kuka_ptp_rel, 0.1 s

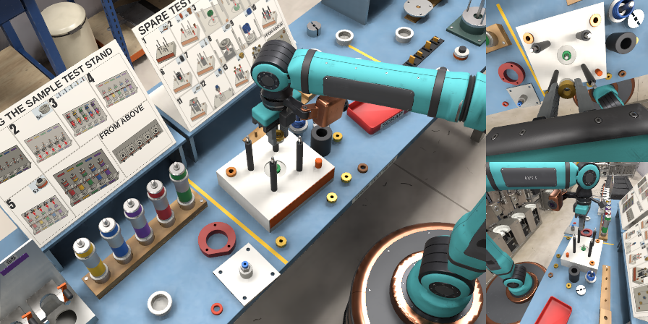R joints -9 -11 104 0 87 -152, 533 76 224, -1 0 -100, -33 -95 0, 27. Camera 134 782 1216, 35 -49 -80, -86 -50 -7

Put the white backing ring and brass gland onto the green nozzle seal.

PTP_REL {A1 0.11, A2 0.07, A3 -0.08, A4 0.00, A5 0.00, A6 -0.11}
GRIP(0.1)
